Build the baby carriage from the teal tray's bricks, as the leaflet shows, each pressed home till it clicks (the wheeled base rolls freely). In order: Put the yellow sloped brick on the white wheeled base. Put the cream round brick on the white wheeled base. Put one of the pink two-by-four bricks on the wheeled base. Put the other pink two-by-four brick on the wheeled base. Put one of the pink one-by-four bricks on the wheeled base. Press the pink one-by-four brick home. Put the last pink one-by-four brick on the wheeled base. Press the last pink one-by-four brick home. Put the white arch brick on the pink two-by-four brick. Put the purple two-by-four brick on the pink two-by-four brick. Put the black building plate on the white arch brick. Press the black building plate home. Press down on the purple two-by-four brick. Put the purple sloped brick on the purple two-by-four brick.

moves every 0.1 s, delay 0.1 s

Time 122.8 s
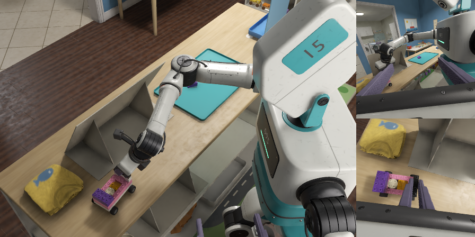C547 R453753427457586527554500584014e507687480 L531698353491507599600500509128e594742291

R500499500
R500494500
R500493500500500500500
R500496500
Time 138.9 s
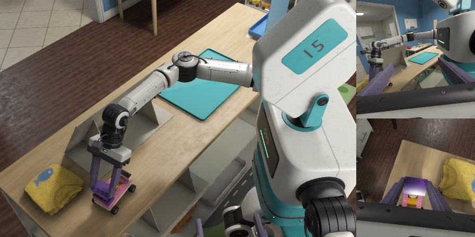C547 R441751404477590463415500552062e508688484 L531698353491507599600500509128e594742291

R499507500
R500507501
R501507501501499500500
R502509501
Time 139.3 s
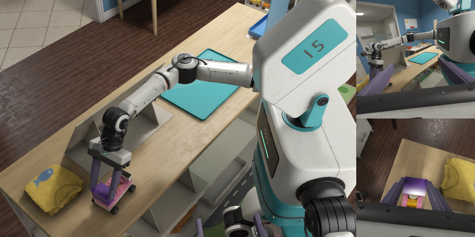C547 R441753404477590462415500552062e508689484 L531697353491507599600500509128e594741291

R502512501502500499500
R502515502502500498500
R502517503
R503520503503500498500
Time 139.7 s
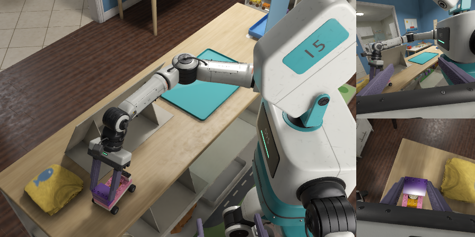C547 R441753404477590462414500552062e508689484 L531697353491507599600500509128e594742291

R503522504
R503520503503500497500
hold
hold
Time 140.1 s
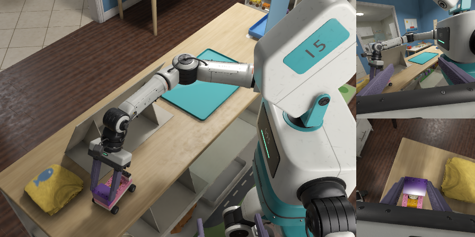C547 R441754404477590463415500552062e508690484 L532697353491507599600500509128e594742291

R502515502502500498500
R501510502501500499500
R500505501
R499501500500500500510
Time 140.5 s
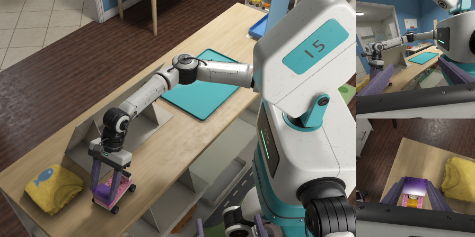C547 R441754404477590463414500552062e508689484 L531698353491507599600500509128e594742291

R499500500500500500509
R499500500
hold
hold
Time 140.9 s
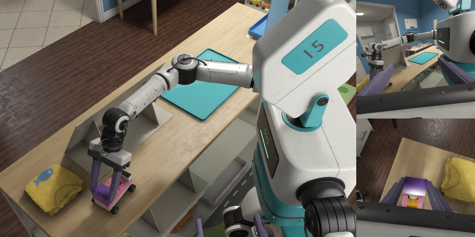C547 R441754404477590463414500552062e508689484 L531697353491507599600500509128e594742291

hold
hold
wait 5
R501500499
hold
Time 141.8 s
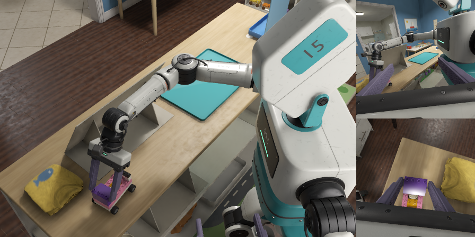C547 R441754404477590463415500552071e508689484 L531697353491507599600500509128e594742291

hold
hold
R500489500
R501477500500500500540
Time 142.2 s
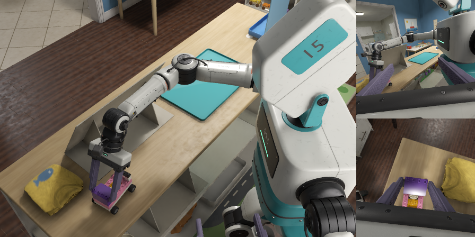C547 R441752404477590463414500552071e508689484 L531698353491507599600500509128e594742291

R506463500500500500540
R512456500500500500540
R520454501500500500540
R526458501500500499537
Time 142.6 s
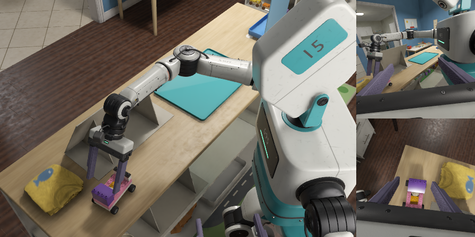C547 R446734404477590463415499552111e509680487 L531698353491507599600500509128e594742291

R523467501
R516478500
R508490499
R503498500
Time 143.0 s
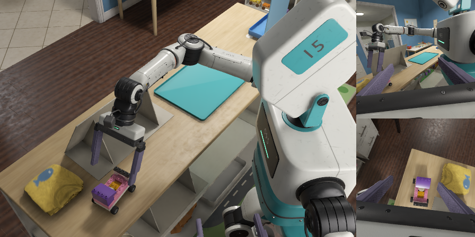C547 R453724404477590463415500552128e511674491 L531697353491507599600500509128e594742291

hold
hold
hold
hold
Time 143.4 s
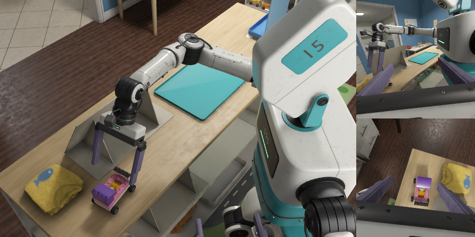C547 R454724404477590463415500552128e511674491 L531698353491507599600500509128e594742291

hold
hold
hold
hold
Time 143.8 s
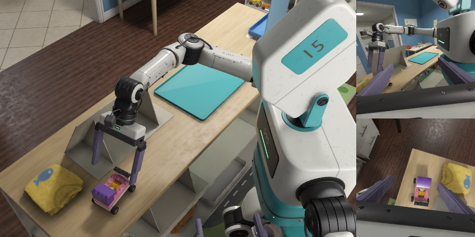C547 R454724404477590463415500552128e511674491 L531698353491507599600500509128e594742291

done
